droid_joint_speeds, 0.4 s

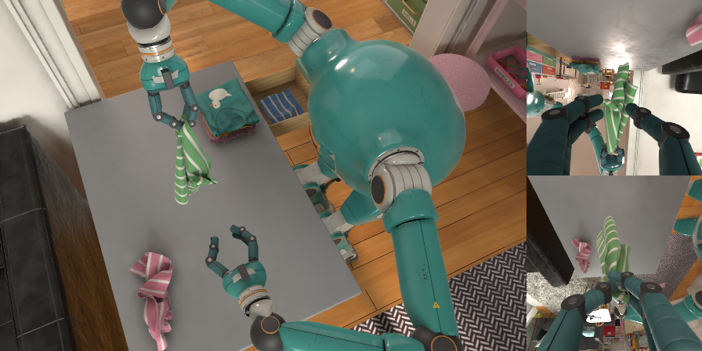R joints 152 56 -77 81 -50 89 63, 499 4 1060, -2 42 -91, -100 -6 0, 0, tips 0 0 143, 12 -1 146, -12 5 147. L joints 43 91 -10 109 161 -55 -172, 473 194 875, 7 -97 -25, 100 8 -2, 30, tips 0 24 146, 12 -23 147, -12 -22 146. Torso joints 274. Base. Camera 522 530 1740, -18 -46 -87, -94 34 2

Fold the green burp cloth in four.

[0.00, 0.00, 0.00, 0.00, 0.00, 0.00, 0.00, 1.00, 0.000, 0.000, 0.000, 0.000, 0.000, 0.000, 0.000, 0.000, 0.000, 0.00, 0.00, 0.00, 0.00, 0.00, 0.00, 0.00, 0.76, 0.000, 0.000, 0.000, 0.000, 0.000, 0.000, 0.000, 0.000, 0.000, 0.000, 0.000, 0.000, 0.000]
